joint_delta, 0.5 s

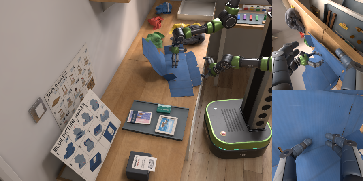R joints -9 6 81 -14 -80 -78, 523 -116 28, 14 46 -88, -7 89 45, 35, tips 0 -24 144, 12 28 146, -12 28 147. L joints -32 -28 104 4 -44 -56, 325 -25 64, 33 -85 -42, 28 51 -81, 100, tips 0 59 145, 12 -58 147, -12 -58 146. Torso joints 719. Base. Camera 714 1348 1221, 5 -72 -70, -100 2 -10

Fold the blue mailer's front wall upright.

R503500480502518501537t500463501i500501500m500500500 L583591550540287408501t500500500i500501500m500500500 T499 B500500500
